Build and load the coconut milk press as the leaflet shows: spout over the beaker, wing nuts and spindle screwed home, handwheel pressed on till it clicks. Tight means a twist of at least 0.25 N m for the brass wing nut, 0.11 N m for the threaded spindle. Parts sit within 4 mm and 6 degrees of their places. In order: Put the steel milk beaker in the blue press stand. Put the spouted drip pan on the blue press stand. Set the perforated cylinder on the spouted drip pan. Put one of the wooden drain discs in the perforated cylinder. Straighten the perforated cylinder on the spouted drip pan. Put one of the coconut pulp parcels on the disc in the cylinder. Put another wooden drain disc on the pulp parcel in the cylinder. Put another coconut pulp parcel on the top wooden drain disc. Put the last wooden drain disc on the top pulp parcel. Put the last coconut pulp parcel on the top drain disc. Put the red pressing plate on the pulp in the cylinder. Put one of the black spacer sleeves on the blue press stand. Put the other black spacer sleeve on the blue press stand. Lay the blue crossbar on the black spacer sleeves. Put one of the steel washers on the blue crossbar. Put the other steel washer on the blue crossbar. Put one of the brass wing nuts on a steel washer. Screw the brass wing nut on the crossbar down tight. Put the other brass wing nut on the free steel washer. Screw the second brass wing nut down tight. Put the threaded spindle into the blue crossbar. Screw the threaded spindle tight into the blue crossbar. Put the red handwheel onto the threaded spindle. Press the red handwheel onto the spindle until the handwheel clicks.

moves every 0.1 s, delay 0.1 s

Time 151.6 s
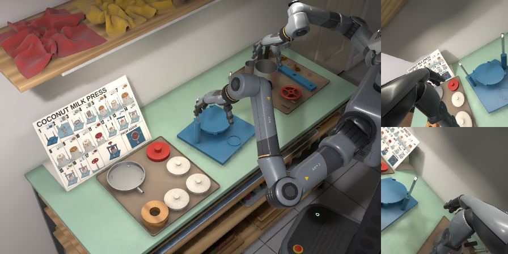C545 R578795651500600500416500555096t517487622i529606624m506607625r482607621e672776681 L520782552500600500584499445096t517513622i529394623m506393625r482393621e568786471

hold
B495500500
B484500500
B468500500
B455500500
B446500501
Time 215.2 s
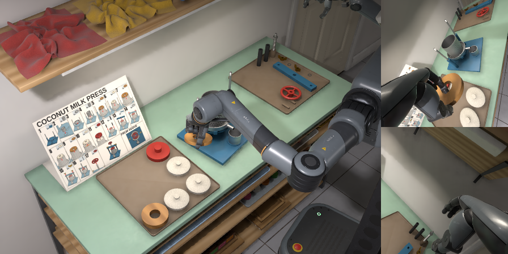C545 R632767704472594520424466555066t517505623i527588625m506588625r487540566e735781656 L505794536487597478517480404014t516477624i525438625m506455564r486458556e576748462

L522500553494510500500
L522501554493510500500
L522500553493510501500
L521499554493510502500
L517499555493511502500
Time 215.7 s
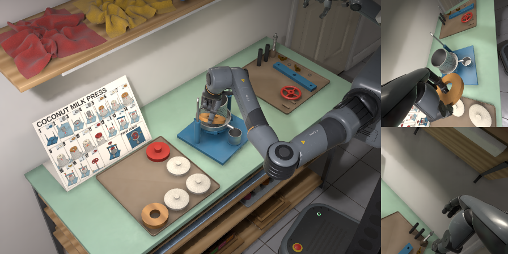C545 R631767704472594520424466555066t517505623i527588625m506588625r487540566e735781656 L517794563481592467500466406014t516477624i525438625m506455564r486458556e562756479

L512499556493511502500
L506500557493510502500
L500500557493510502500
L495500556493511502500
L494501552494510502500
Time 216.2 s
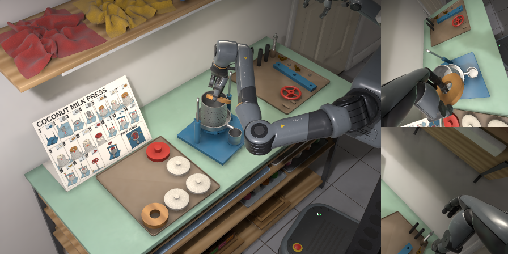C545 R632767704472594520424466555066t517505623i527588625m506588625r487540566e735781656 L521794596470586459482452414014t516477624i525438625m506455564r486458556e550761517

L495507536496507502500
L497513519
L498510505500501501500
L498504499
hold
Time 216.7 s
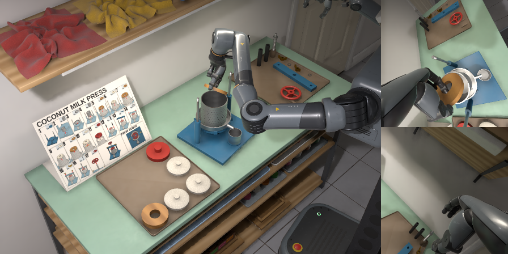C545 R632767704472594520424466555066t517505623i527588625m506588625r487540566e735781656 L519798610464582456476446419014t516477624i525438625m506455564r486458556e550761529

L500500500
hold
hold
hold
hold
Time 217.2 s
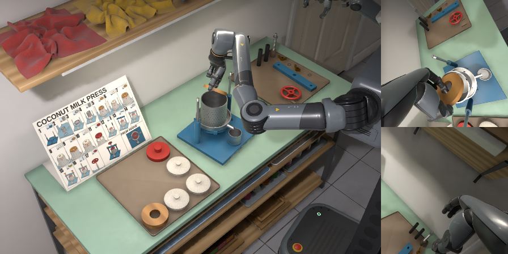C545 R632767704472594520424466555066t517505623i527588625m506588625r487540566e735781656 L519798610464583456476447419014t516477624i525438625m506455564r486458556e550761529

L500509500
L500519500
L500524500499500500500
L499524500
L499522500
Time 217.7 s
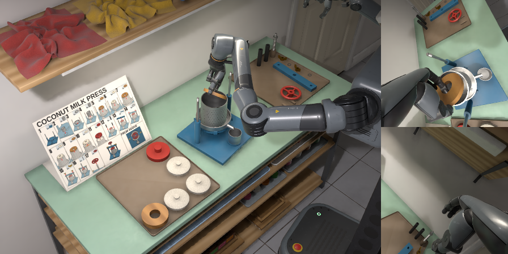C545 R632767704472594520424466555066t517505623i527588625m506588625r487540566e735781656 L519804609464582456476446419014t516477624i525438625m506455564r486458556e551764529

L500521500
L500518500500500500500
L500516500
L500515500
L500514500
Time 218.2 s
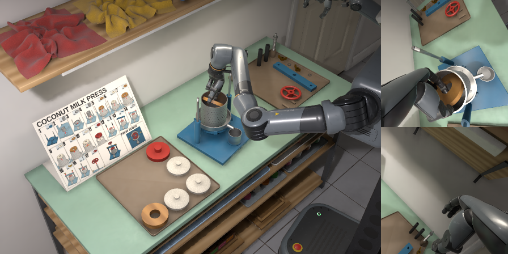C545 R632767704472594520424466555066t517505623i527588625m506588625r487540566e735781656 L519815610465582455476446419014t516477624i525438625m506455564r486458556e552769529

L500514500
L500514500
L500512499
L500509499
L499507498
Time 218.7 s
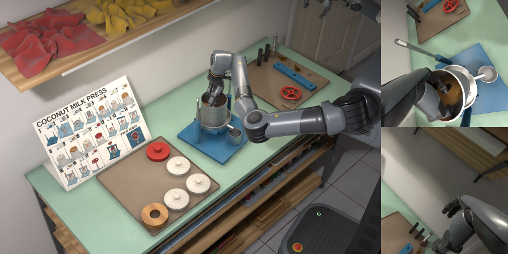C545 R632767704472594520424466555066t517505623i527588625m506588625r487540566e735781656 L519823610465582455476446419014t516477624i525438625m506455564r486458556e553772528

L500507498
L500505499
hold
hold
L500501501499499500500t502494499i500506498
